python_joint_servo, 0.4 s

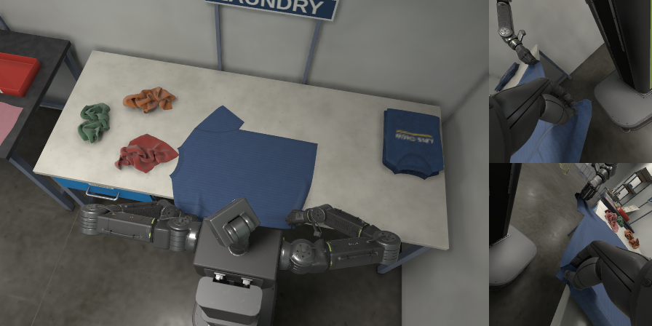R joints 82 76 -123 127 97 -32 -56, 300 -209 838, 0 0 -100, 1 100 0, 0, tips 13 40 101, 13 53 105, 2 51 105, -11 47 103, -23 47 92. L joints 47 95 -100 140 85 -29 -61, 194 236 843, 0 0 -100, 0 100 0, 0, tips 15 -40 102, 19 -51 106, 4 -50 106, -11 -44 103, -24 -44 92. Torso joints 743. Base. Camera -251 -48 2467, 45 6 -89, 18 -98 2
right.servo_j([1.423, 1.331, -2.139, 2.213, 1.685, -0.558, -0.985])
right.gripper.move(0.000)
right.move_thumb(0.013, 0.040, 0.101)
right.move_index(0.013, 0.053, 0.105)
right.move_middle(0.002, 0.051, 0.105)
right.move_ring(-0.011, 0.047, 0.103)
right.move_little(-0.023, 0.047, 0.092)
left.servo_j([0.814, 1.660, -1.744, 2.449, 1.486, -0.509, -1.065])
left.gripper.move(0.000)
left.move_thumb(0.015, -0.040, 0.102)
left.move_index(0.019, -0.051, 0.106)
left.move_middle(0.004, -0.050, 0.106)
left.move_ring(-0.011, -0.044, 0.103)
left.move_little(-0.024, -0.044, 0.092)
torso.move(0.743)
base.move(0.000, 0.000, 0.000)

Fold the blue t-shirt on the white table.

right.servo_j([1.428, 1.330, -2.135, 2.210, 1.694, -0.565, -0.987])
right.move_thumb(0.018, 0.064, 0.085)
right.move_index(0.017, 0.031, 0.096)
right.move_middle(0.004, 0.041, 0.100)
right.move_ring(-0.010, 0.046, 0.102)
left.servo_j([0.833, 1.669, -1.720, 2.457, 1.521, -0.539, -1.070])
left.move_thumb(0.018, -0.067, 0.084)
left.move_index(0.016, -0.028, 0.096)
left.move_middle(0.004, -0.039, 0.100)
left.move_ring(-0.011, -0.044, 0.102)
